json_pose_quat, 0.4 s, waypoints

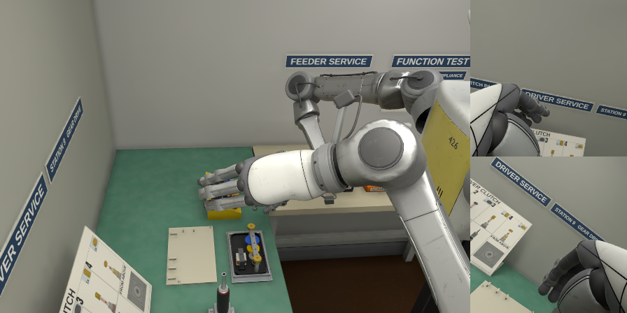R 513 -123 993, 54 7 -84, 83 10 55, 22, tips 15 31 134, 25 70 135, 7 69 135, -11 43 71. L 586 265 1394, 34 -66 -67, -90 -43 -3, 104, tips 9 10 133, 25 -112 135, 7 -113 135, -11 -113 131. Camera 600 762 1776, 0 -83 -56, -100 -2 4
{"right": {"position": [0.513, -0.123, 0.993], "rotation": [0.189, 0.634, 0.719, 0.215], "gripper": 0.022, "thumb": [0.015, 0.031, 0.134], "index": [0.025, 0.070, 0.135], "middle": [0.007, 0.069, 0.135], "ring": [-0.011, 0.043, 0.071]}, "left": {"position": [0.586, 0.265, 1.394], "rotation": [0.204, 0.771, -0.491, 0.351], "gripper": 0.104, "thumb": [0.009, 0.010, 0.133], "index": [0.025, -0.112, 0.135], "middle": [0.007, -0.113, 0.135], "ring": [-0.011, -0.113, 0.131]}}

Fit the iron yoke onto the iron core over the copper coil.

{"right": {"position": [0.511, -0.126, 0.997], "rotation": [0.200, 0.631, 0.715, 0.225], "thumb": [0.016, 0.031, 0.134], "middle": [0.007, 0.070, 0.135]}, "left": {"rotation": [0.203, 0.771, -0.491, 0.352]}}
